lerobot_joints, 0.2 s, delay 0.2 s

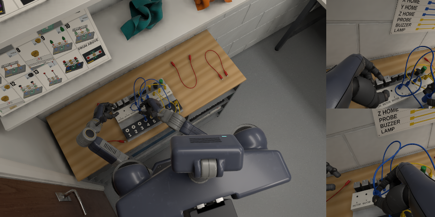R joints -5 5 -39 107 -11 -55 77, 431 107 171, 16 71 -68, 97 -23 -1, 2, tips 16 34 124, 16 58 126, 6 45 63, -11 43 56, -22 42 51. L joints -3 12 40 107 44 -93 -1, 459 230 192, 10 -69 -71, -99 -15 1, 12, tips 15 -28 124, 15 -66 125, 7 -43 74, -10 -40 66, -22 -39 59. Torso joints 638. Base. Camera -8 133 1444, 31 -10 -95, -30 -96 1
{"right_j1.pos": -5.4, "right_j2.pos": 5.0, "right_j3.pos": -38.9, "right_j4.pos": 106.7, "right_j5.pos": -11.0, "right_j6.pos": -55.4, "right_j7.pos": 77.2, "right_grip.pos": 2, "right_thumb_x.pos": 16.3, "right_thumb_y.pos": 34.5, "right_thumb_z.pos": 124.0, "right_index_x.pos": 16.4, "right_index_y.pos": 57.6, "right_index_z.pos": 125.7, "right_middle_x.pos": 6.4, "right_middle_y.pos": 44.9, "right_middle_z.pos": 63.0, "right_ring_x.pos": -10.6, "right_ring_y.pos": 42.9, "right_ring_z.pos": 55.9, "right_little_x.pos": -22.2, "right_little_y.pos": 42.2, "right_little_z.pos": 50.9, "left_j1.pos": -2.6, "left_j2.pos": 11.7, "left_j3.pos": 39.9, "left_j4.pos": 107.2, "left_j5.pos": 43.9, "left_j6.pos": -93.1, "left_j7.pos": -1.4, "left_grip.pos": 12, "left_thumb_x.pos": 15.0, "left_thumb_y.pos": -27.9, "left_thumb_z.pos": 124.2, "left_index_x.pos": 15.4, "left_index_y.pos": -66.1, "left_index_z.pos": 125.4, "left_middle_x.pos": 6.5, "left_middle_y.pos": -43.5, "left_middle_z.pos": 73.9, "left_ring_x.pos": -9.8, "left_ring_y.pos": -40.3, "left_ring_z.pos": 66.0, "left_little_x.pos": -21.6, "left_little_y.pos": -38.7, "left_little_z.pos": 59.3, "t1.pos": 638.3, "forward.pos": 0.0, "left.pos": 0.0, "turn_left.pos": 0.0}

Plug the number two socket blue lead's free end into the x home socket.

{"right_j1.pos": -22.2, "right_j2.pos": 9.6, "right_j3.pos": -46.9, "right_j4.pos": 94.1, "right_j5.pos": -40.0, "right_j6.pos": -65.9, "right_j7.pos": 120.1, "right_grip.pos": 0, "right_thumb_x.pos": 18.3, "right_thumb_y.pos": 50.9, "right_thumb_z.pos": 118.8, "right_index_x.pos": 18.8, "right_index_y.pos": 40.5, "right_index_z.pos": 119.0, "right_middle_x.pos": 6.3, "right_middle_y.pos": 45.0, "right_middle_z.pos": 63.3, "right_ring_x.pos": -9.9, "right_ring_y.pos": 42.3, "right_ring_z.pos": 55.7, "right_little_x.pos": -21.6, "right_little_y.pos": 41.7, "right_little_z.pos": 50.8, "left_j1.pos": 7.9, "left_j2.pos": 24.7, "left_j3.pos": 42.9, "left_j4.pos": 103.2, "left_j5.pos": 44.4, "left_j6.pos": -114.4, "left_j7.pos": -9.0, "left_grip.pos": 12, "left_thumb_x.pos": 15.1, "left_thumb_y.pos": -27.8, "left_thumb_z.pos": 124.2, "left_index_x.pos": 15.3, "left_index_y.pos": -65.9, "left_index_z.pos": 125.4, "left_middle_x.pos": 6.4, "left_middle_y.pos": -43.2, "left_middle_z.pos": 73.4, "left_ring_x.pos": -9.9, "left_ring_y.pos": -40.3, "left_ring_z.pos": 66.1, "left_little_x.pos": -21.0, "left_little_y.pos": -39.5, "left_little_z.pos": 58.9, "t1.pos": 638.5, "forward.pos": 0.0, "left.pos": 0.0, "turn_left.pos": 0.0}
